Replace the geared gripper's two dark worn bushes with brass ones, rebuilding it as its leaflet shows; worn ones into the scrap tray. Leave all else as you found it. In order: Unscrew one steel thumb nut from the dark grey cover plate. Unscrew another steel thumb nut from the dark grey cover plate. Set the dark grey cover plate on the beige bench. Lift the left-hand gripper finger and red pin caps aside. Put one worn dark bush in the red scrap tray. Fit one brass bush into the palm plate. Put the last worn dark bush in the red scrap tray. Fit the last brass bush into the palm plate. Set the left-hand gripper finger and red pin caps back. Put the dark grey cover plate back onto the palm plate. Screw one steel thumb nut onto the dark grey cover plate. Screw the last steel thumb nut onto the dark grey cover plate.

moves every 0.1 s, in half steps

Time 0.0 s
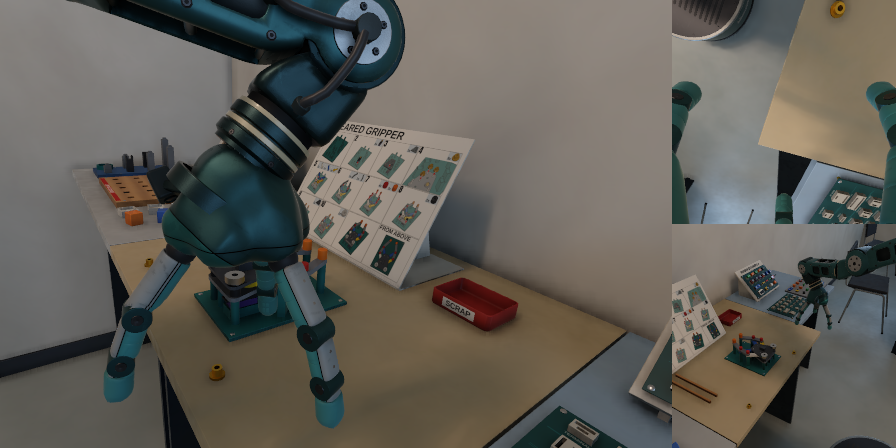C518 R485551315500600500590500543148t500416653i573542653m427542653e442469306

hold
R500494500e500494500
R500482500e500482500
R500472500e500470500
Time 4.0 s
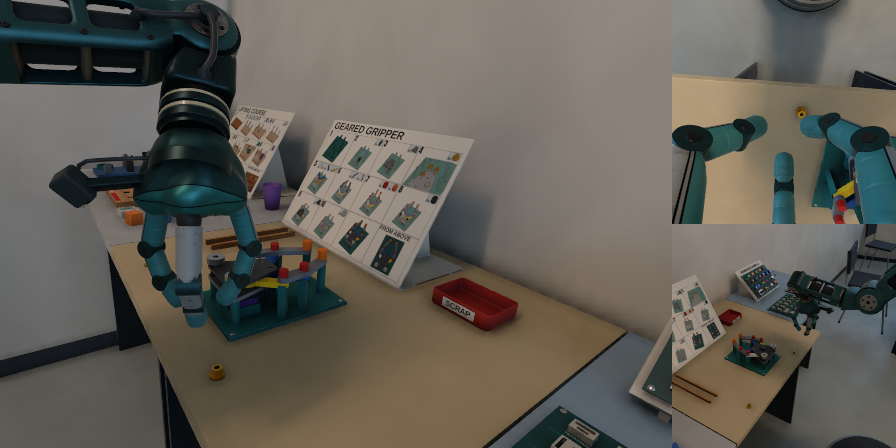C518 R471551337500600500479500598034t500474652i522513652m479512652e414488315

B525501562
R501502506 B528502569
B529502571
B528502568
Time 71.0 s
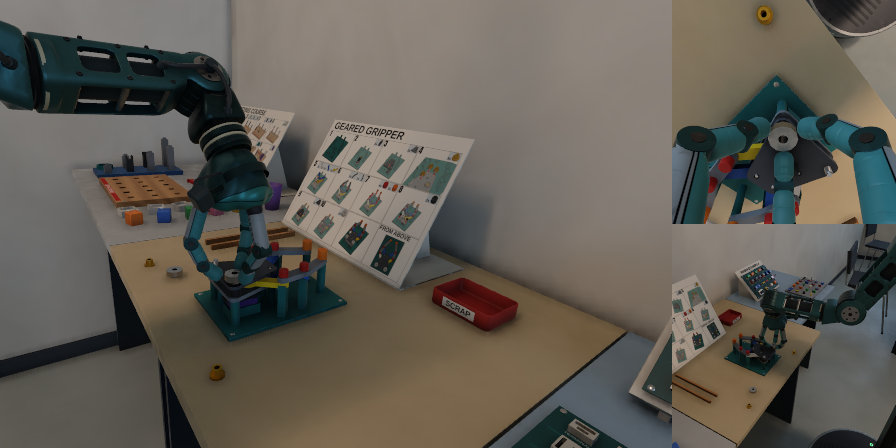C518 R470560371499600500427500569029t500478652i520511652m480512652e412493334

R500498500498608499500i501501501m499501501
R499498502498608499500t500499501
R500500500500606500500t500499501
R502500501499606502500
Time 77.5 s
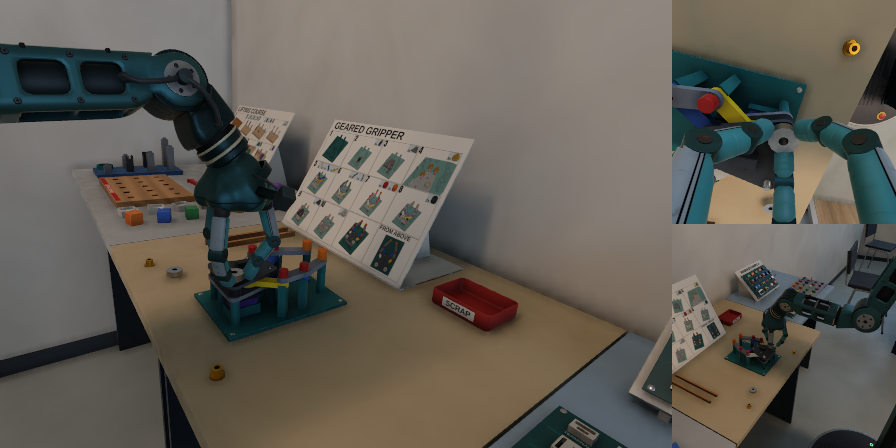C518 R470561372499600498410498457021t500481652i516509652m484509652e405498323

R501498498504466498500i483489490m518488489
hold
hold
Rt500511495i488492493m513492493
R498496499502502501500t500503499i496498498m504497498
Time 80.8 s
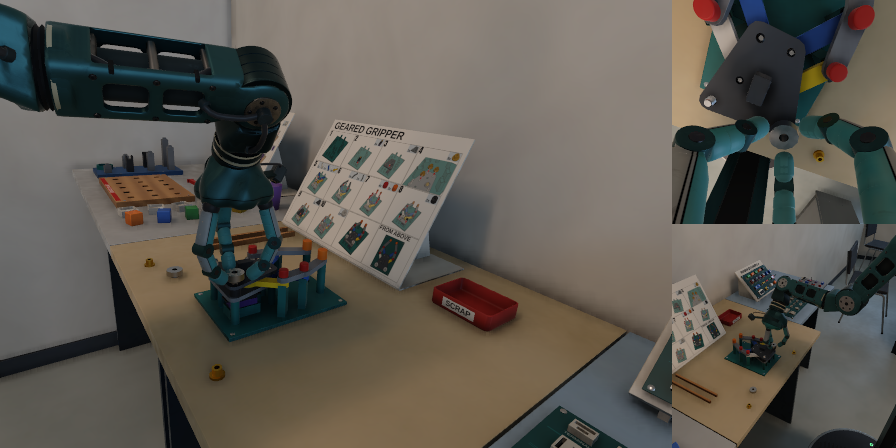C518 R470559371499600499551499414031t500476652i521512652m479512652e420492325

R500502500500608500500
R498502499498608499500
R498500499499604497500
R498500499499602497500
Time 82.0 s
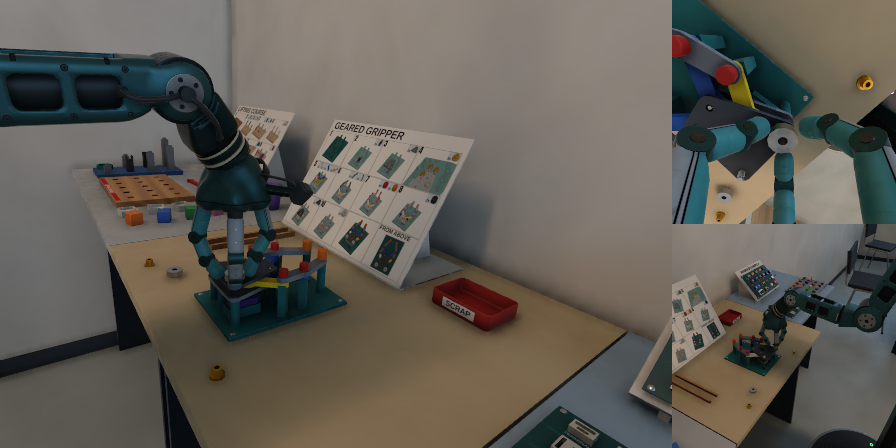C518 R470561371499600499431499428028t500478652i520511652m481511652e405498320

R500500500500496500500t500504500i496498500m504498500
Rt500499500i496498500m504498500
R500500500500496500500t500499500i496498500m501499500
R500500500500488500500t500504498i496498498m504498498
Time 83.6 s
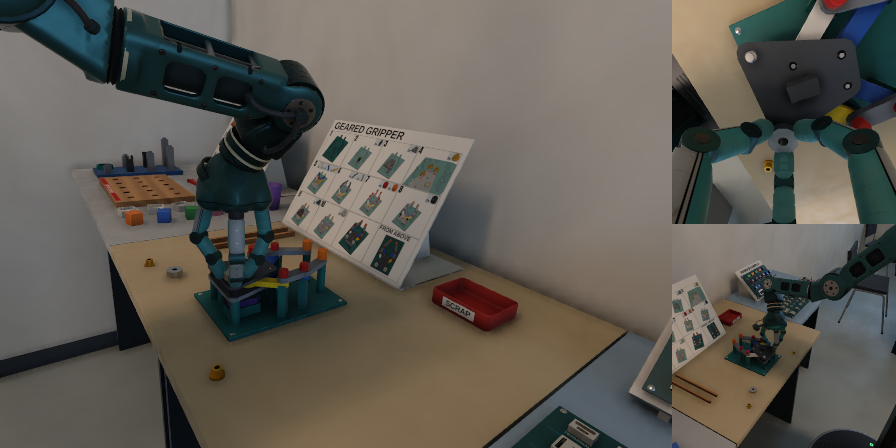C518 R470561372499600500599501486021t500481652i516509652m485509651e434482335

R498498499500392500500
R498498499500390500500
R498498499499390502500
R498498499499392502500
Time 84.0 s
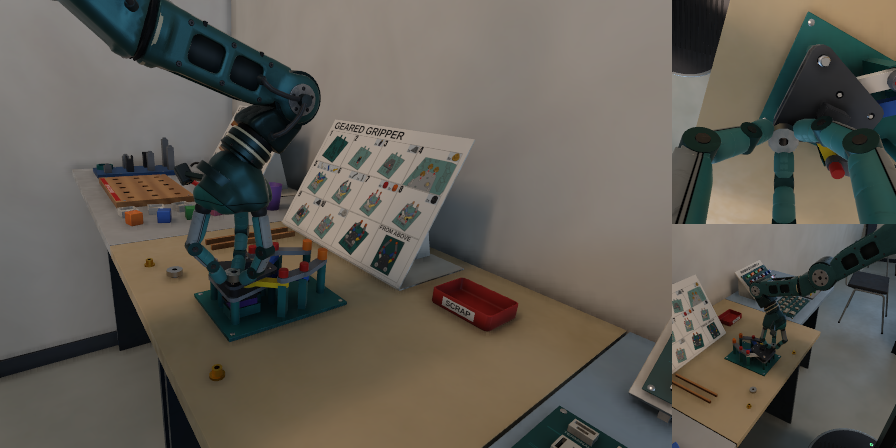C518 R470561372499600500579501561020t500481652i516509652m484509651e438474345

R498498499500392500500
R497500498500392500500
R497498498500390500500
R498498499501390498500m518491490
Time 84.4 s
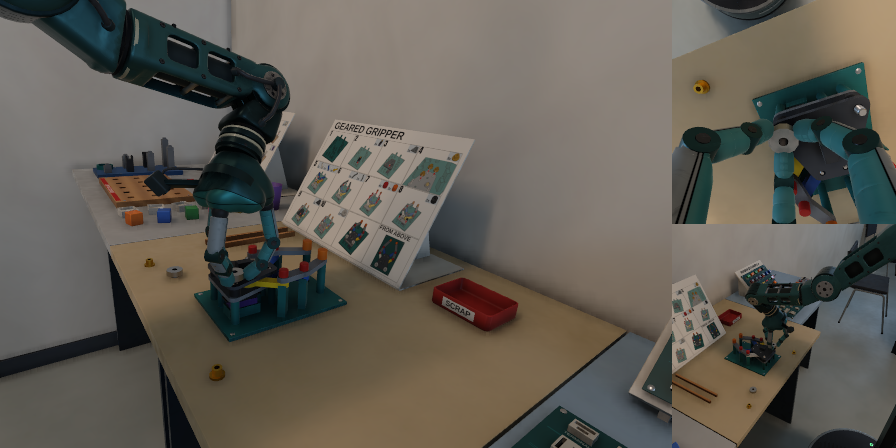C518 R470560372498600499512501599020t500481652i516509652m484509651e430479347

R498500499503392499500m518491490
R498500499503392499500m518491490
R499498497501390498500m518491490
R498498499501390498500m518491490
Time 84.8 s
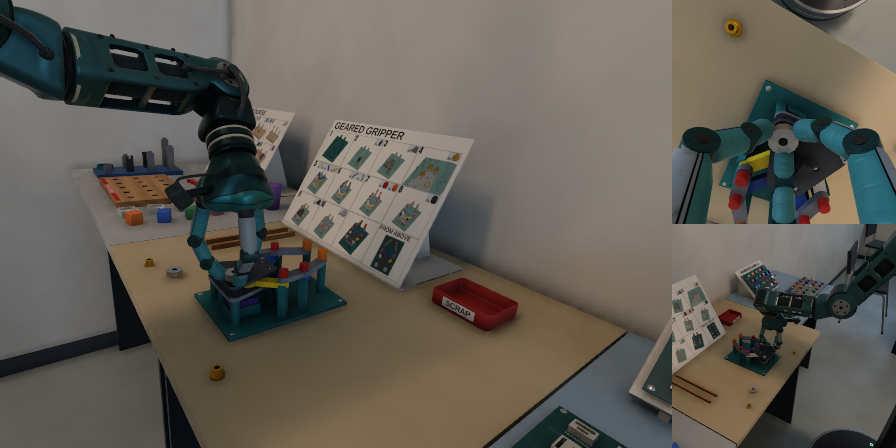C518 R470560372498600499438500578020t500481652i516509652m484509651e417489340

R498500499503392499500m518491490
R499500497503390499500i483491490m518492490
R499498497504390501500i483491490m518492491
R498498499504390501500i483491491m518492491
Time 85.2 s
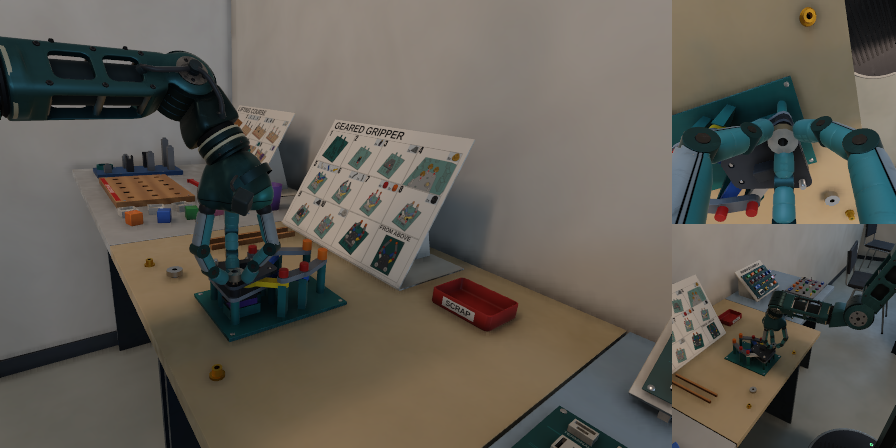C518 R470560371498600498401498511020t500481652i515509651m484509651e408496329

R498500499504394501500i483491491m518492491
R498500499506398499500t500515493i483491491m518492491
R500496500506426499500i483491491m518492491
R500490500504466498500i483491491m518492491
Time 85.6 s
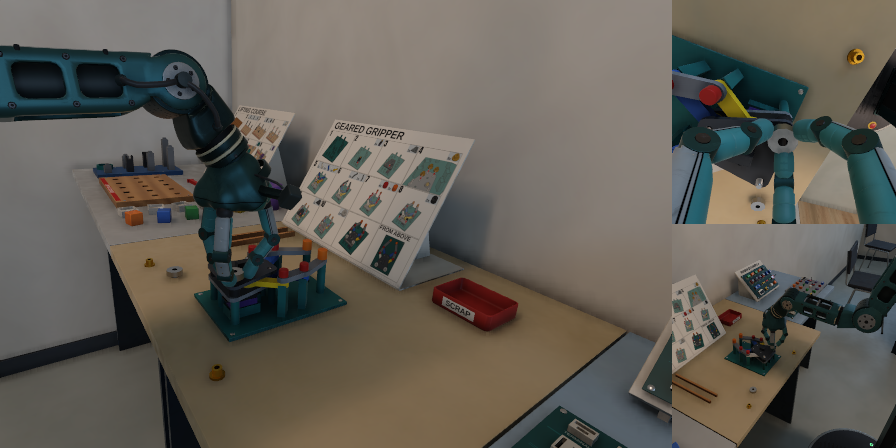C518 R470560371499600498413498451020t500481652i515509652m484509652e404498322

R500488500i483492491m518492491
Ri483492491m518492491
Ri483492491m518492491
R501498503502500501500i483492491m518492491
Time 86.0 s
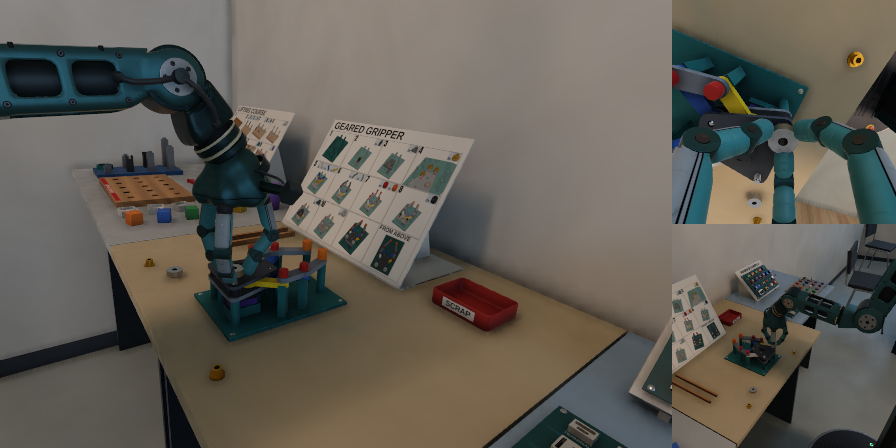C518 R470559371499600499413499450020t500481652i516509652m484509652e404498321

Ri483492491m518492491
Ri483492490m518492490
R500498500i483492490m518492490
R500494500i483492491m518492491
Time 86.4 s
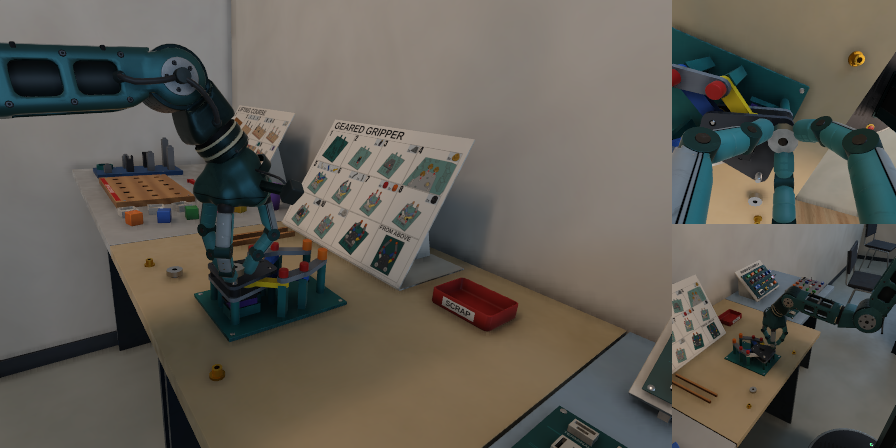C518 R470559371499600499413499450020t500481652i516509652m484509652e404498321

R507490493500502500500i483492491m518492491
R517488485500504500500i483492491m518492490
R521490483500514500500i483492491m519492490
R519496486500526500500i483492491m519493490
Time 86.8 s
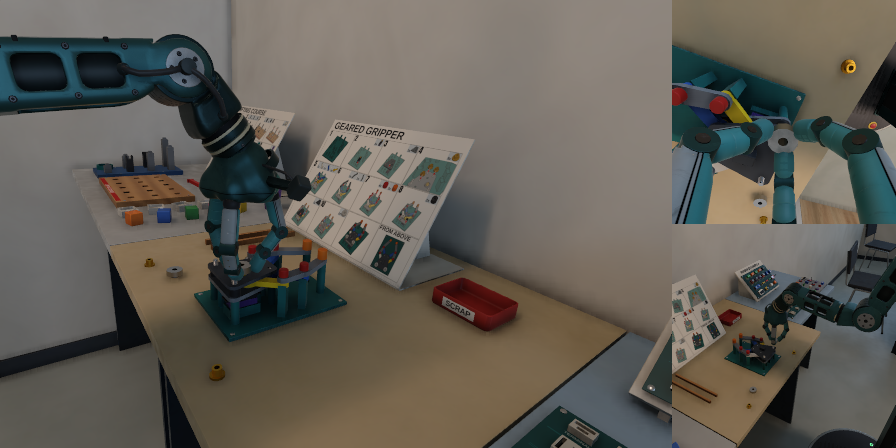C518 R473557369499600500410499457020t500481652i516509652m484509652e405498321

R514504490500534500500i483492491m519493490
R512506489498536499500i483492491m519493490
R513508487499538497500i483492491m519493490
R517508485501538498500i483492491m519493490
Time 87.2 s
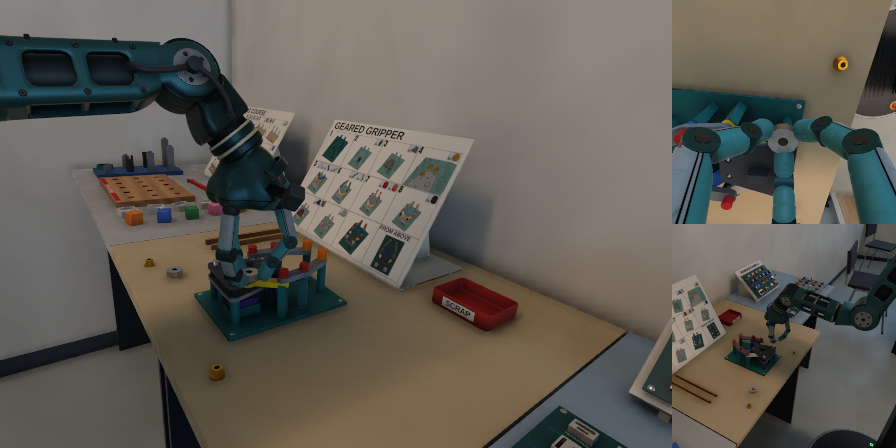C518 R476558367499600500402499479020t500481652i516509652m484509652e407497322

R521512483500538500500i483492491m519493490
R522512481498536499500i483493491m519493490
R522514481498536499500i483493491m519493490
R521514483500536500500i483493491m519493490
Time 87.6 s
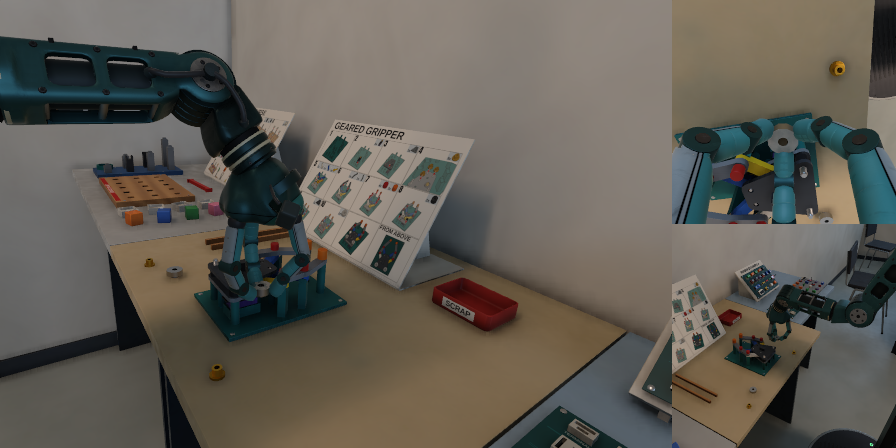C518 R481561362499600500400499509020t500481652i516509652m484509652e410496325

R518512483500538500500i483493491m519493490
R517512485498538499500i483493491m519493490
R515512488498536499500i483493491m519493490
R514512490500536500500i483493491m519493490
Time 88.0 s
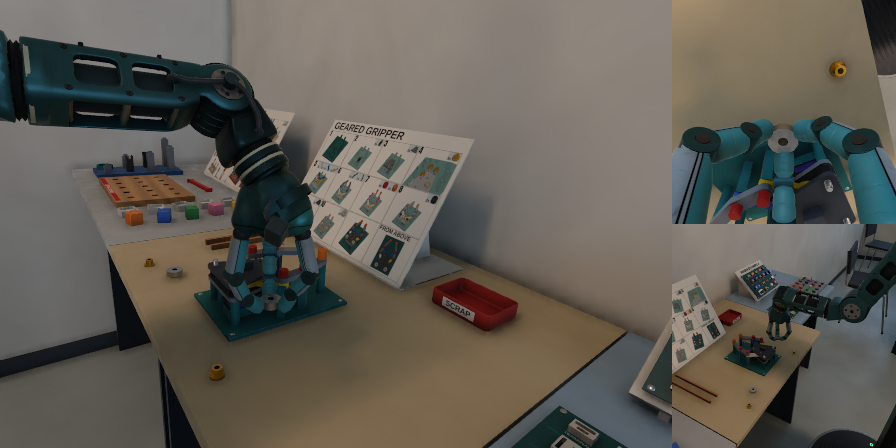C518 R484564360500600500407500536020t500481652i516509652m484509652e415494327

R513520487500530500500i483493491m519493490
R517532485500522500500i483493491m519493490
R517542485498512499500i483493491m519493490
R512550489i483493491m519493490
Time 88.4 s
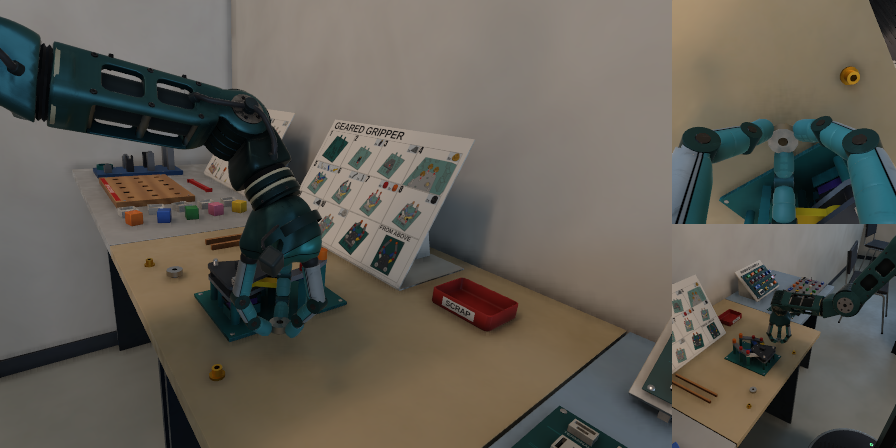C518 R488571357500600500413500549020t500481652i516509652m484509652e421491330

R506546494i483493491m519494490
R503536499t500516492i483493491m519494490
R500522500i483493491m519494490
Ri483493491m519494490
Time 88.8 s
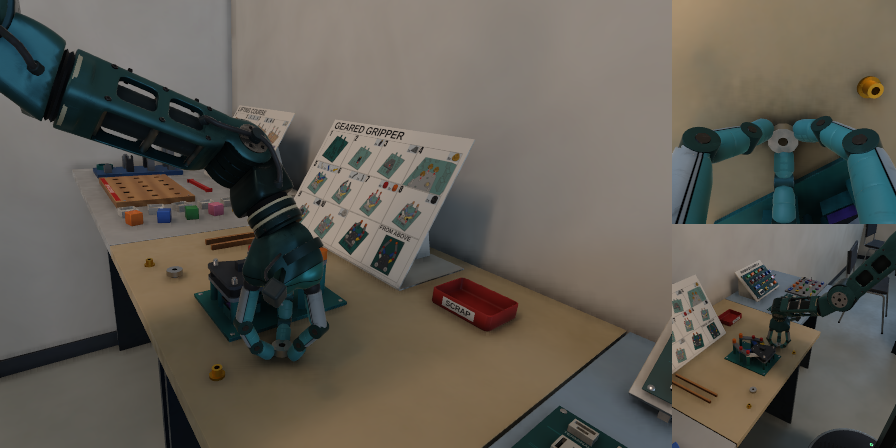C518 R488578356500600499413500549020t500481652i516509652m484509652e425488333

Ri483493491m519494490
Ri483493491m519494490
Rt500515493i483494492m518493491
Rt500507497i492497497m509497496
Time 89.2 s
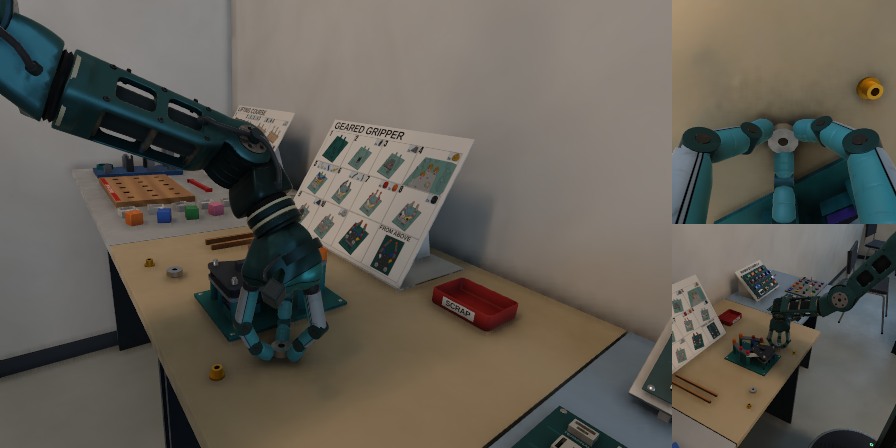C518 R488578356500600500413500549021t500481652i516509652m484509652e425488333

Rt500499500i499500500m500500501
Ri501500500m499500500
Rt500499500i501501500m499501500
Rt500499499i502501499m499501499
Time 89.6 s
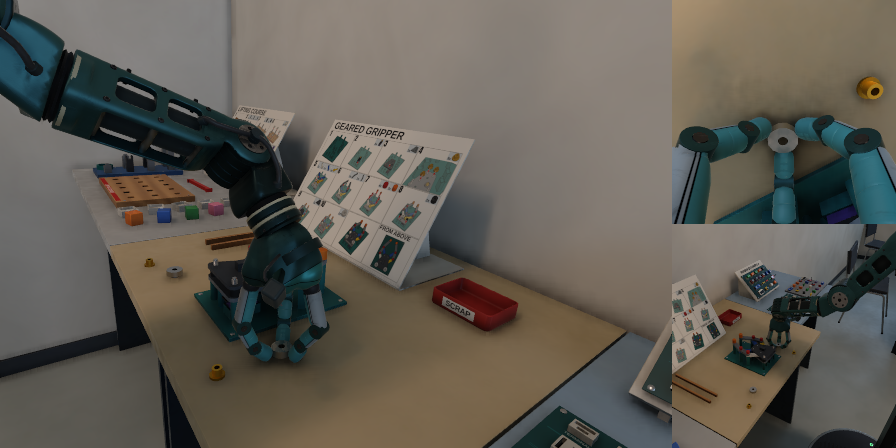C518 R488578356500600500413500548025t500478652i518510652m482510652e425488333

Rt500498499m498501499
hold
Rt500499500i502501500m498501500
Rt500500501i502501501
Rt500499501m499501501
R500492500m499501501
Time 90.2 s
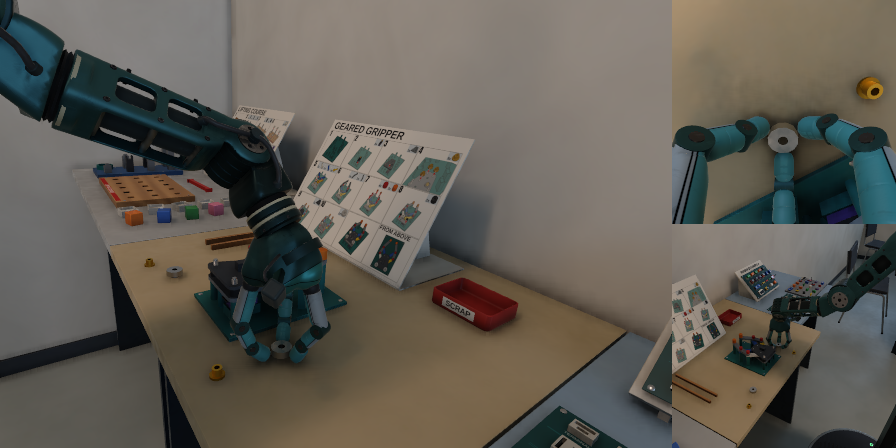C518 R488578356500600500413500548030t500476652i520512652m480511652e425488333

R500480500
R496460507i501500500
R490436515
R475428534502498501500
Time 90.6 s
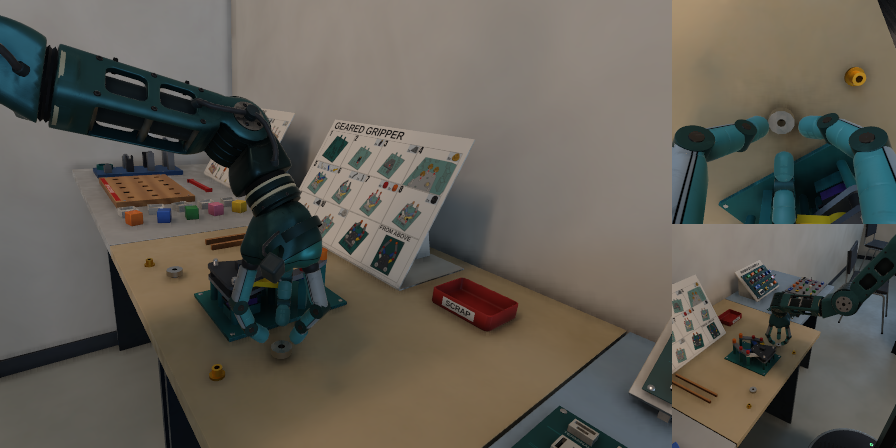C518 R487570358500600500413500549032t500476652i521512652m479512653e420491331

R459432557502494501500
R447444578499490502500
R442458586499488502500
R444474583500490500500
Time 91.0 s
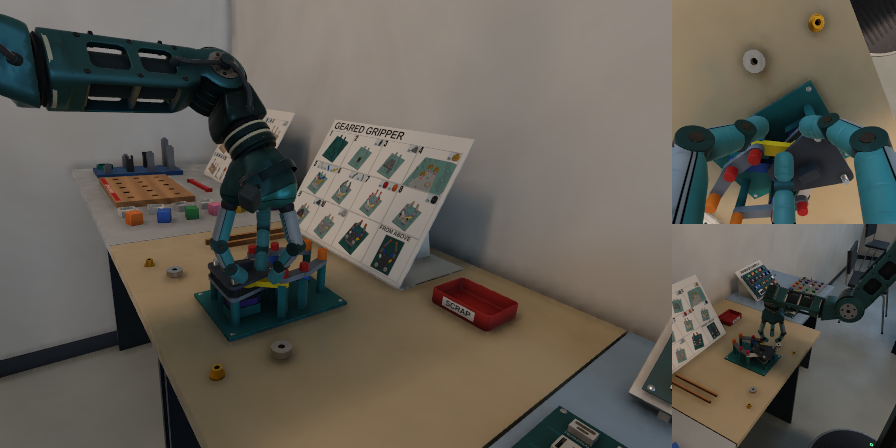C518 R477557372500600500410500543032t500476652i521512652m479512653e414492334

R449492572500492500500
R466514547
R487534520
R498532503
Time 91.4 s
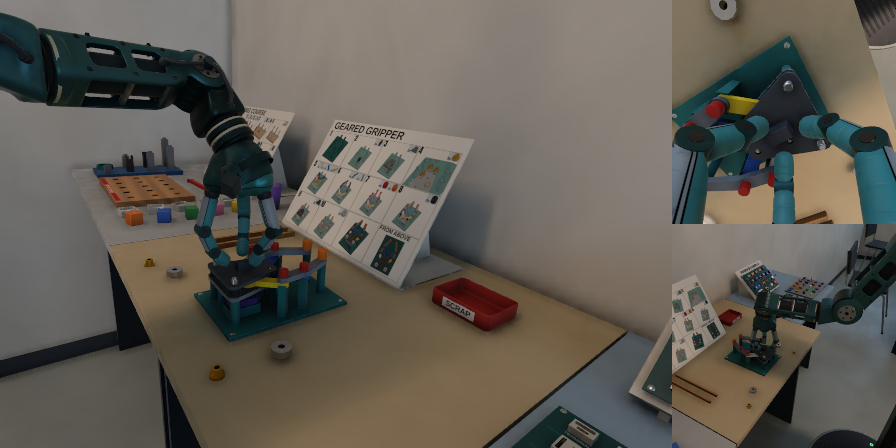C518 R470560383500600499408501540032t500476652i521512652m479512653e413491339

R500516500
hold
hold
hold
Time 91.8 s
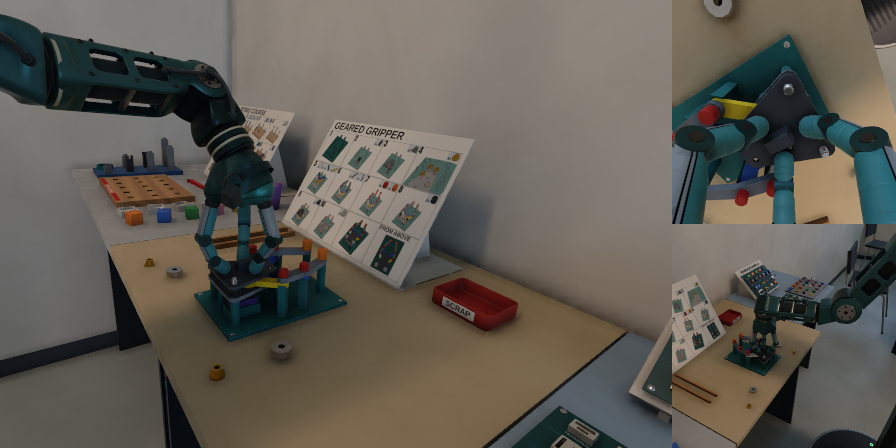C518 R470561383500600500408500540032t500476652i521512652m479512653e413491339

Rt500504500i496498500m504497500
R502500501
Rt500505500i496498500m505497500
Rt500504500i496498500m505497500
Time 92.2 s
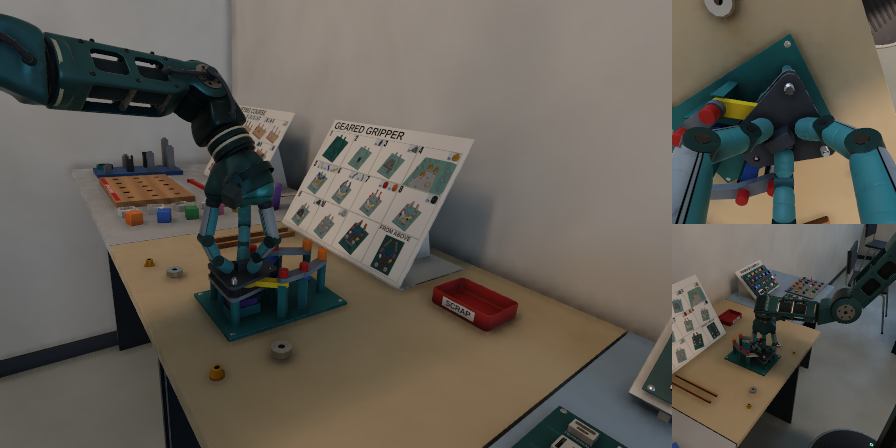C518 R470562383500600500408500540022t500481652i517510652m484509653e413491339

Rt500504500i496498500m505497500
Rt500504500i496498500m505497500
Rt500502500i496497500m501500500
Rt500499500i496497500
Rt500502499i498499499m503498498
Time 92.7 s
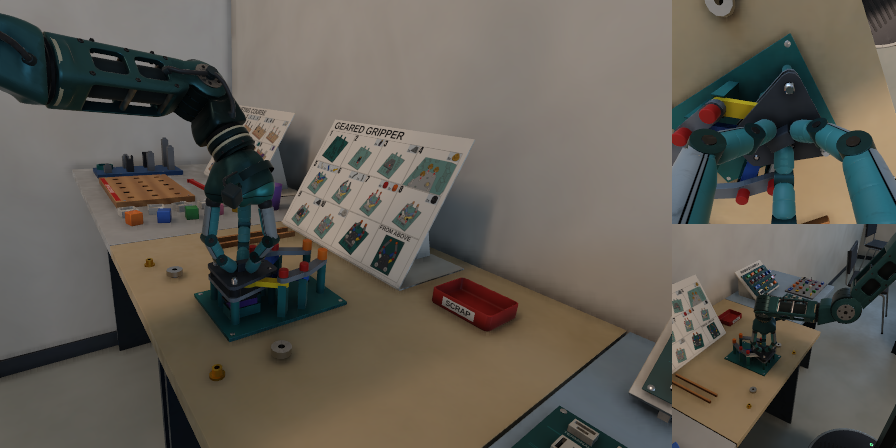C518 R470561383500600500408500540016t500483653i513507653m486508653e413491339

Rt500506498i495497497m508495496
Rt500509496i492496495m512493494
Rt500510495i490494494m513492493
Rt500509496m512493494
Ri491495495
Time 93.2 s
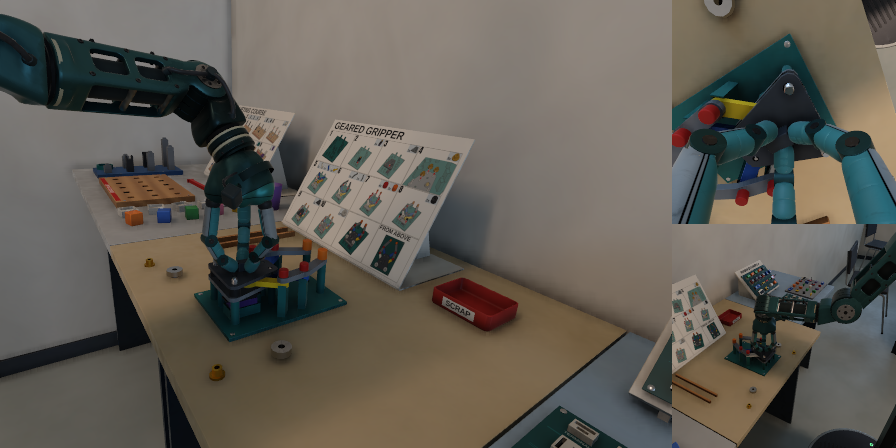C518 R470562383500600500408500540012t500484652i511507652m488507652e413491339

hold
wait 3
R500494500
R500484500
R500476500
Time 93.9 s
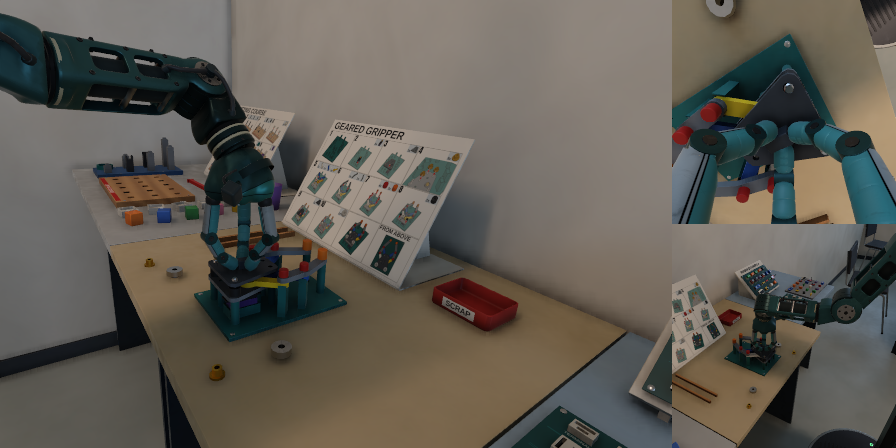C518 R470560383500600500408500540012t500484652i511507652m488507653e413491339

R500474500
R500482500m511492494
Rm511492494
Rm511492494
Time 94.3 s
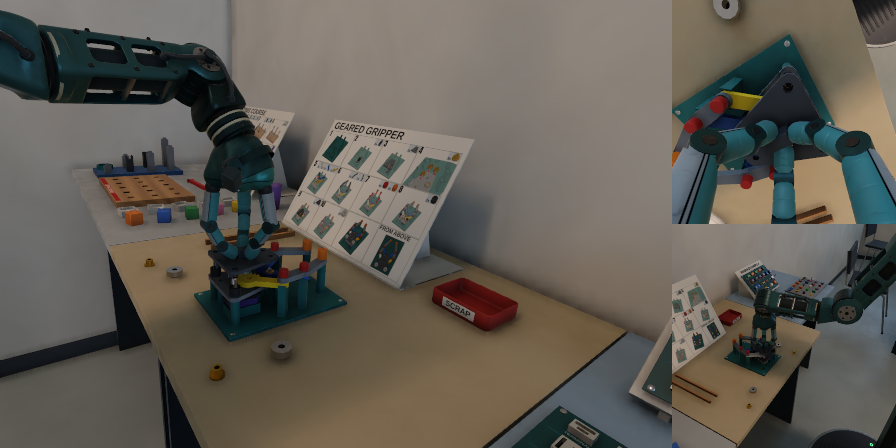C518 R470556383500600500408500540012t500484652i511507652m488507653e413491339

R500500500m511492494
Rm511492494
R504494493m511492494
R512490482m511491494
R529488461m511491494
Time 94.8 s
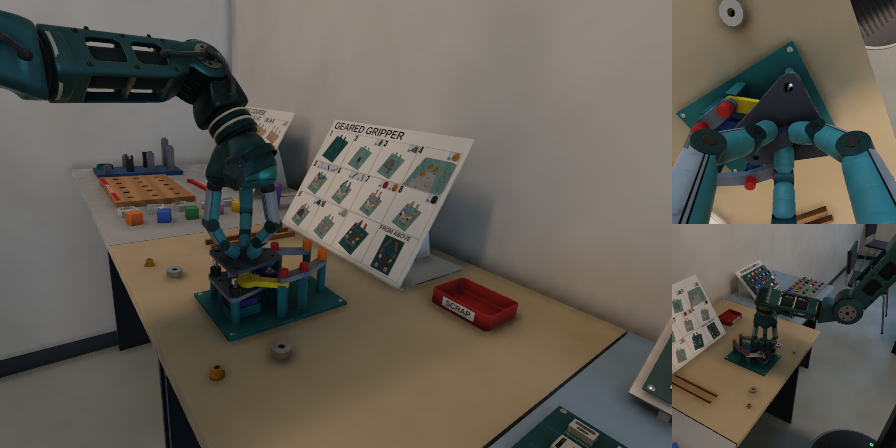C518 R471555380500600500408500540012t500484652i511507652m488507653e413491338

R547490438m511491494
R559492419i492495495m511491493
R563496410m511491493
R567500408500498500500i492495496m511491493
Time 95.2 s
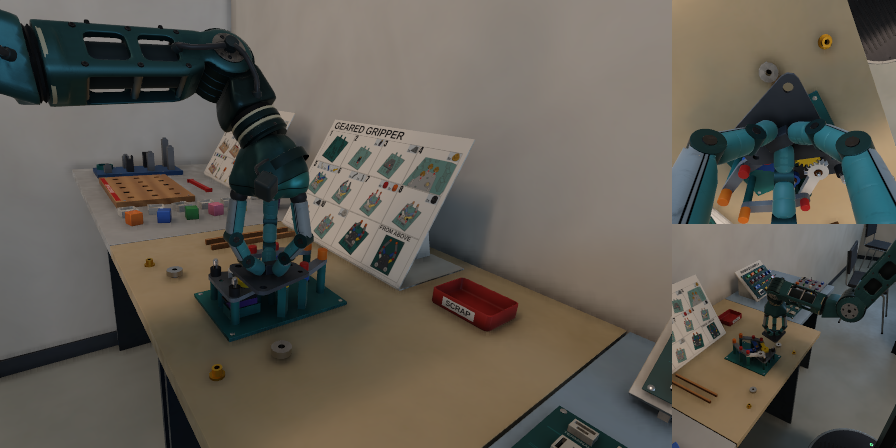C518 R482554366500600500408500540012t500484652i511507652m488507653e415493331

R569502409m511491493
R566512409m510491493
R565524411m510491493
R557546423m510491493
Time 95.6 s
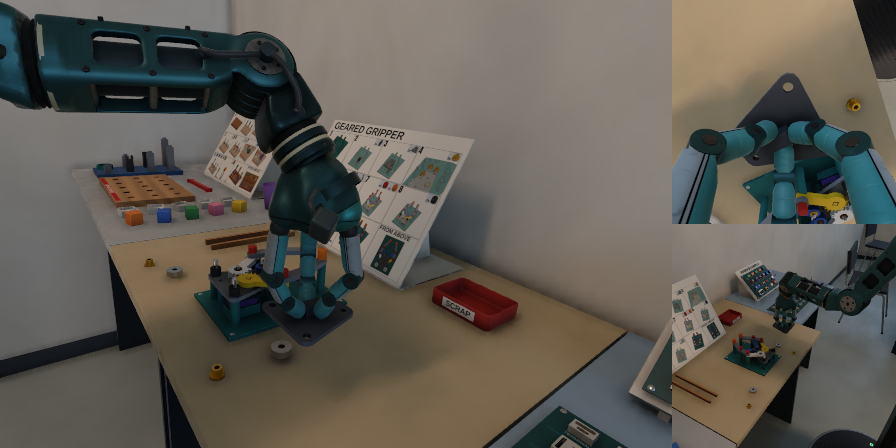C518 R498558344499600500408499539012t500484652i511507652m488507653e422492324

R548570436t500510496m510491494
R531578458m510490494
R513570480m510490494
R503554495m511490493
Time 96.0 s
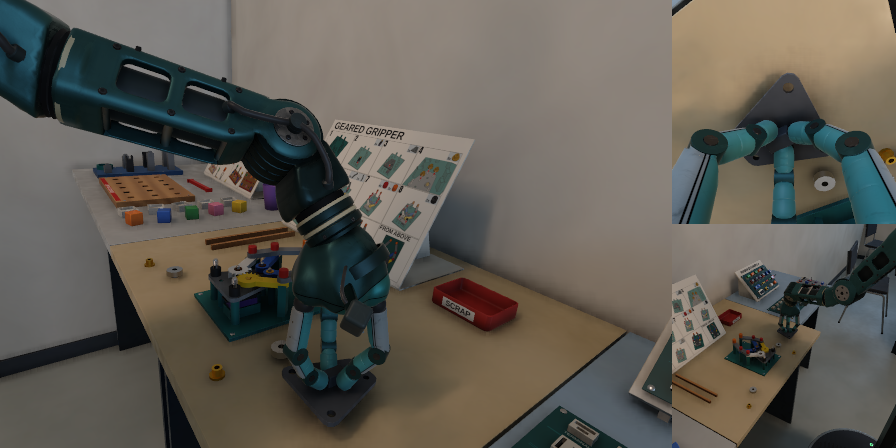C518 R504571337499600500408499539012t500485653i511507652m488507653e431488323

R500538500m511490493
R499522502m511490493
Ri493495496m511490493
Rm510490493
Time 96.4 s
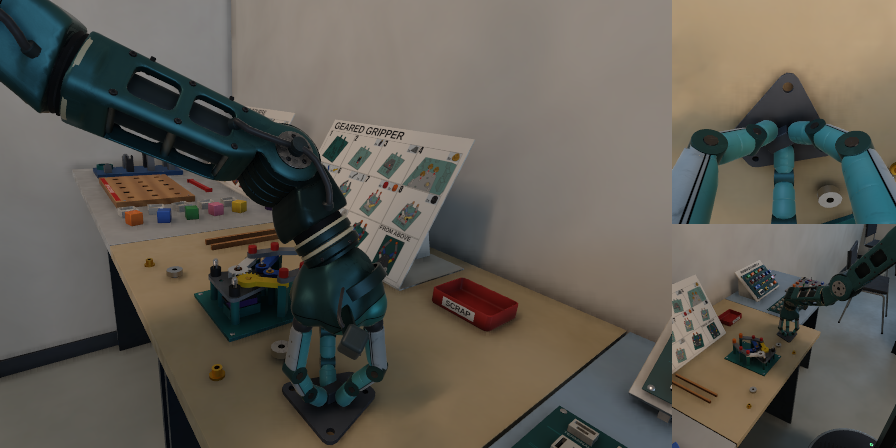C518 R504577337500600500408500539012t500485653i511507652m488507653e434485324

Rm510490494
Rm510490494
Rm510490494
Rt500507497i495497497m507493496
Rt500502499i498499499m502498499
Rt500499500i501500500m499500500
Rt500499500i501501500m499501500
Rt500498500i502501500m498501500
Rt500498500i502501500m498501500
Rt500496500i503502500m497502500
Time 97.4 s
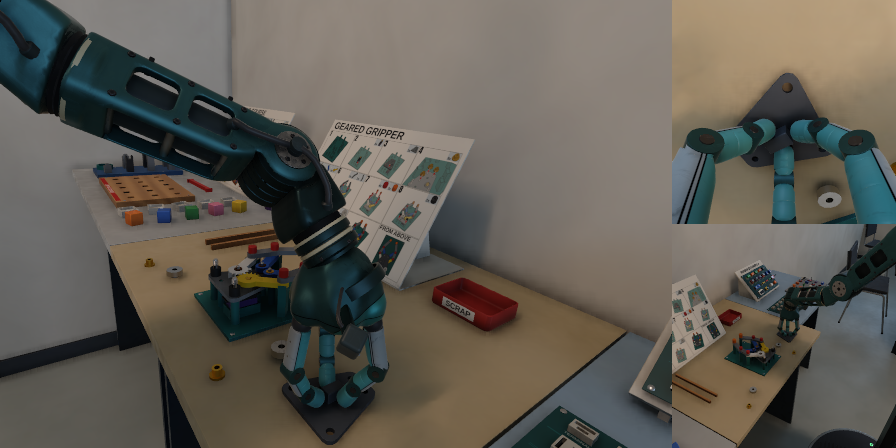C518 R504577337500600500408500539017t500482653i514508652m486508652e434485324

Rm497502500
Rt500497500m497502500
Rt500498500
Rt500498500
hold
R500496500
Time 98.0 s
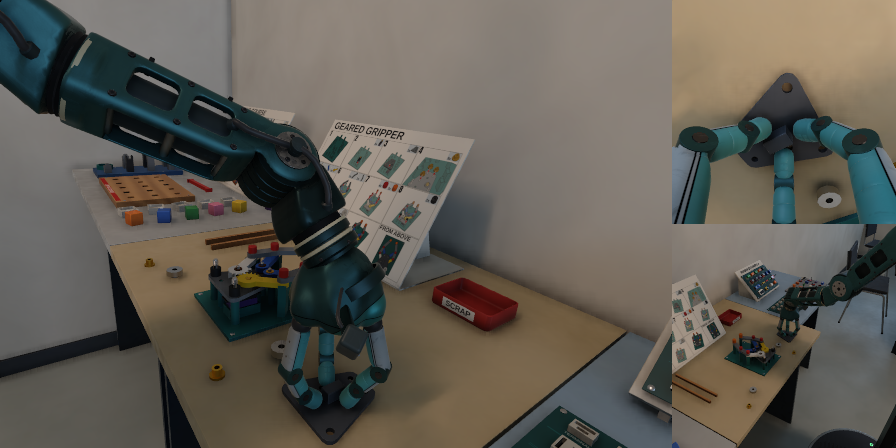C518 R504577337500600500408500539023t500478652i516509652m483510652e434485324

R500484500t500501500i499499500m501499500
R502466501t500505498i495497497m506497497
R501442503t500508497i491495495m510494495
R493422510t500499500i501501500m500500501
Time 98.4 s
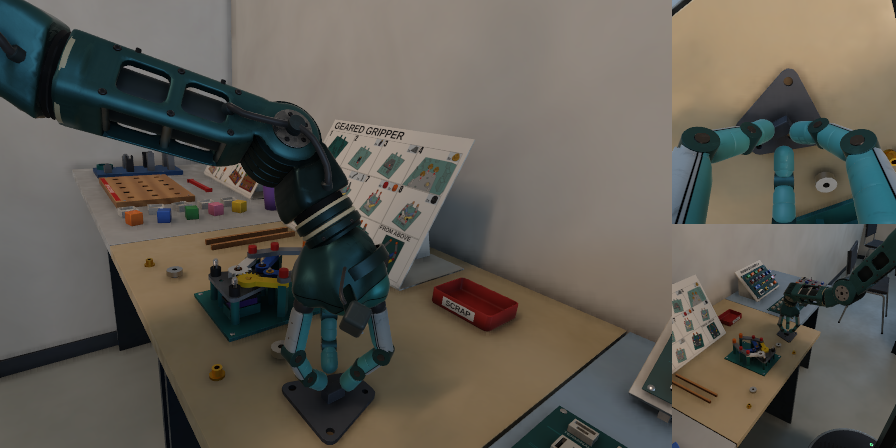C518 R504570337500600500408500539013t500483650i511507650m488507650e430488323

R485410526t500497502i506503503m495503503
R475412544t500497502
R464434567499504502500
R453460587499506502500
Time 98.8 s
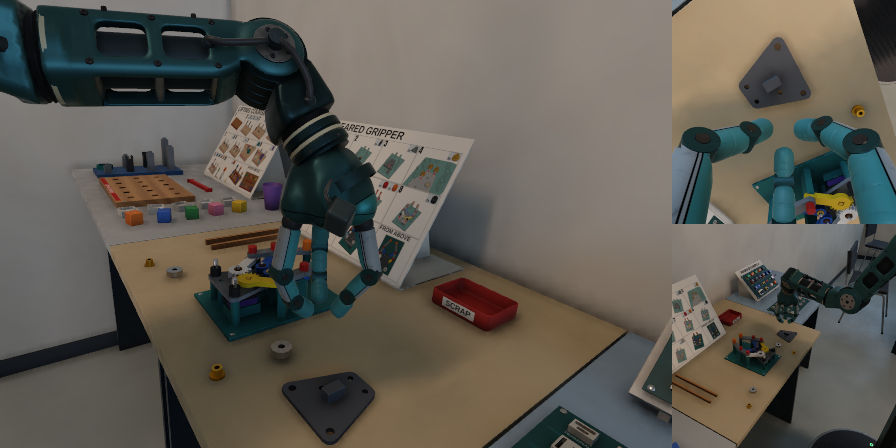C518 R499553346500600500408500540022t500480652i517510652m484509652e423491324

R450482599499506502500
R449494601502506501500
R447500600502506501500
R448500598500506500500
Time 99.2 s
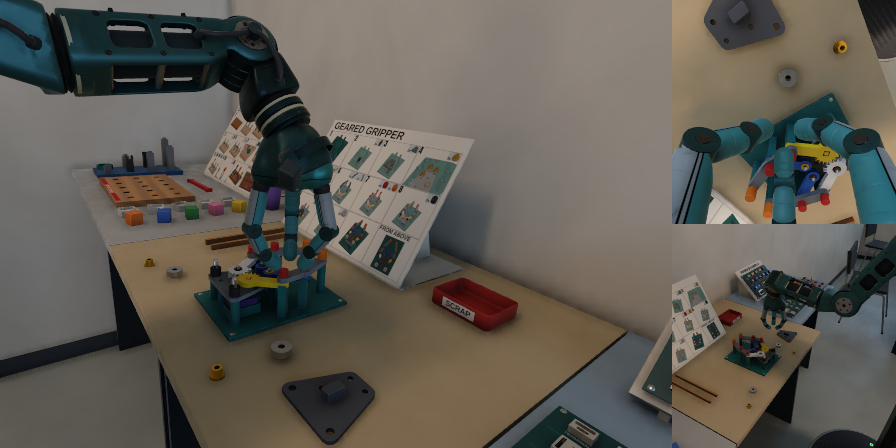C518 R488550366500600500410500544022t500480652i517510652m483510653e420490333

R450500599500506500500
R449502601501506503500
R449506601501506503500
R452514593500506500500
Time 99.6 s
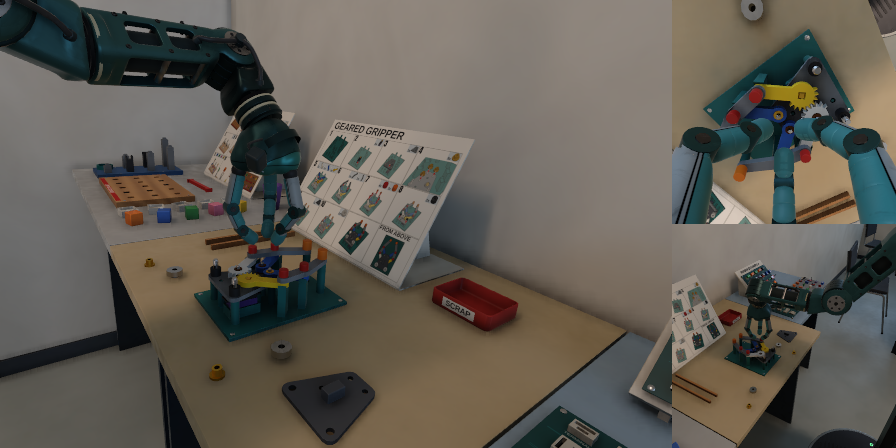C518 R477551387500600500412500548023t500480652i517510652m483510653e420485346

R461532575
R473546551502502501500
R487546527
R496536507
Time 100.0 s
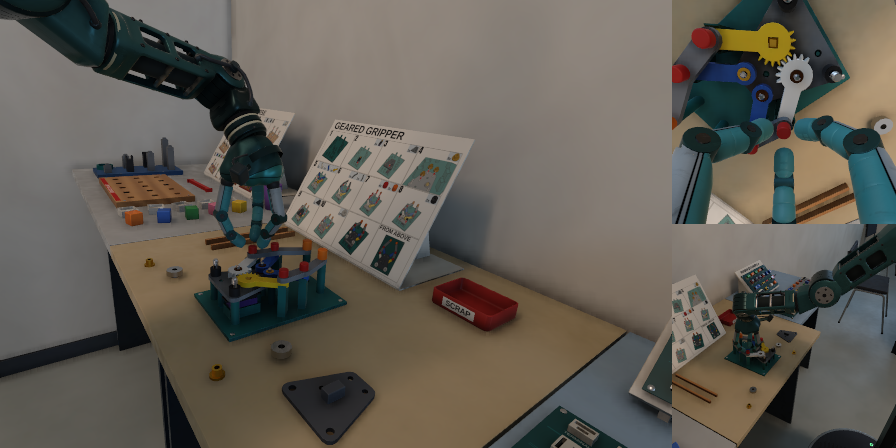C518 R470559399500600500413500550023t500480652i517510652m483510653e421477357

R501520498
R501506498
hold
hold
